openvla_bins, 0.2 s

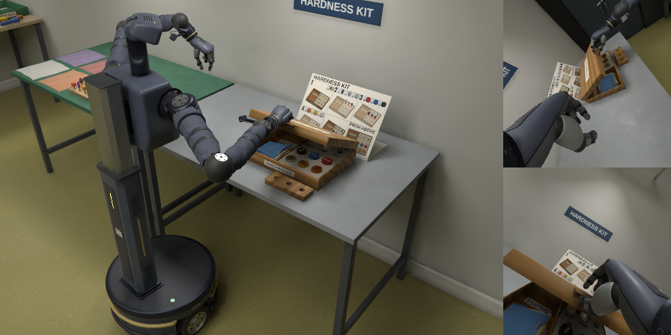R 126 -190 1911, 30 25 92, 42 -90 11, 6, tips 15 32 125, 16 63 126, 6 43 75, -10 40 66, -22 39 59. L -206 -447 2086, 5 78 63, -93 -19 32, 12, tips 15 -28 124, 15 -66 125, 7 -43 74, -10 -40 66, -21 -39 60. Base. Camera 1123, -1 -84 -55

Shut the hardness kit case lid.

125 136 129 132 125 123 10 128 128 128 128 128 128 128 128 128 128 128 128 128 128 128 128 128 128 128 128 128 32 128 128 128 128 128 128 128 128 128 128 128 128 128 128 128 128 128 128
